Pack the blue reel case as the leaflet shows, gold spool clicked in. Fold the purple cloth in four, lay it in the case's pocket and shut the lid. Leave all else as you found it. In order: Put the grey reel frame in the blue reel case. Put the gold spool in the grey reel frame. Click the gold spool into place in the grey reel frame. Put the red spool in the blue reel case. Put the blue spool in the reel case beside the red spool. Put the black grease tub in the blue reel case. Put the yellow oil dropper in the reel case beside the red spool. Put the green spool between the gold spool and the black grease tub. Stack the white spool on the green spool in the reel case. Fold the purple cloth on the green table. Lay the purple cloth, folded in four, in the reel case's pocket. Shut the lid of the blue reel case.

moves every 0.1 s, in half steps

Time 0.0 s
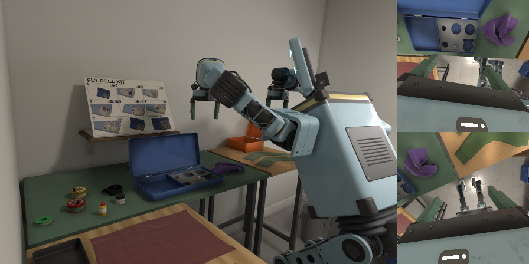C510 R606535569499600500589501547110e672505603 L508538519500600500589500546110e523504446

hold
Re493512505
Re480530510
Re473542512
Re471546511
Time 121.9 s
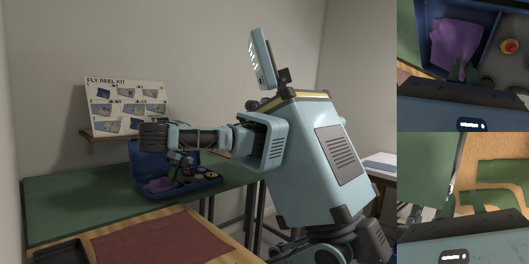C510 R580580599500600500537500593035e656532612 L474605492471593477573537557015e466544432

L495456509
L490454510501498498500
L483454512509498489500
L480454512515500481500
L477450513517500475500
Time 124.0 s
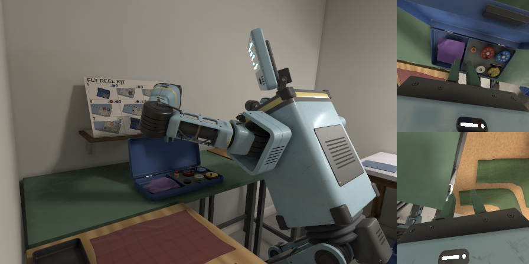C510 R580580599500600500537500593035e656532613 L469562510496600497579505562015e467529439

L497428582502500497500
L488440587
L477456591501500498500
L461490589501500498500
L448520579504500498500
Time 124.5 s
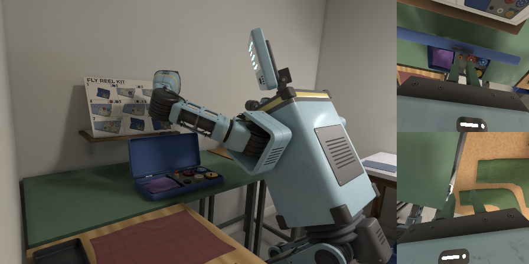C510 R580580599500600500537500593035e656532612 L464548533499600498579502562015e469520463

L450550555
L458568528503500500500e496522518
L474572510
L492560497
L512534481
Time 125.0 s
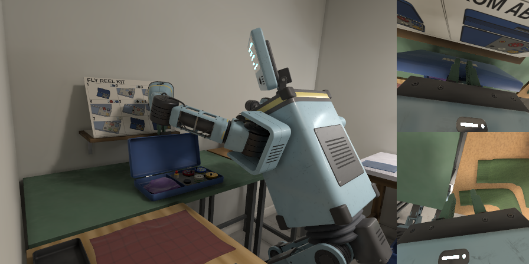C510 R580580599500600500537500593035e656532612 L456564541500600499579500562015e468526468

L525506469
L532490459
L535486452
L544488441497500498500
L554490431497500495500e497496439
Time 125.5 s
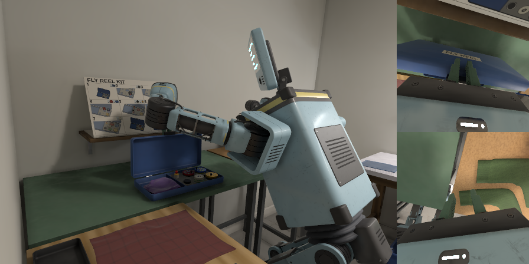C510 R580580599500600500537500593035e656532612 L464563530500600499579500562015e466527456

L559498424495500493500
L559508422492500494500
L558522423492500494500
L557534428492500494500
L554546431491500493500
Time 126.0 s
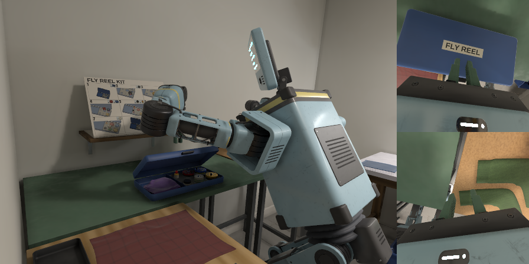C510 R580580599500600500537500593035e656532612 L480567509504600494579500562015e466531439

L549556437491500493500
L544566443493500492500e506524454
L539572450493500492500e506522457
L530572458492500494500
L526572467494500495500
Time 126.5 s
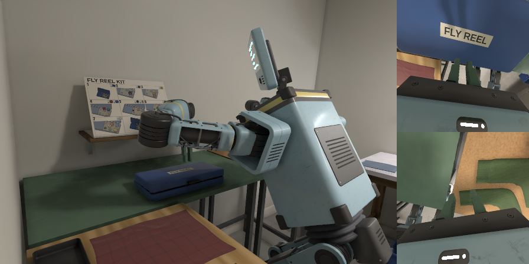C510 R580580599500600500537500593035e656532612 L491584495510599487579500562015e468537428

L516558480495500496500
L509542489497500498500
L505534494
L504530495498500499500
L502530497
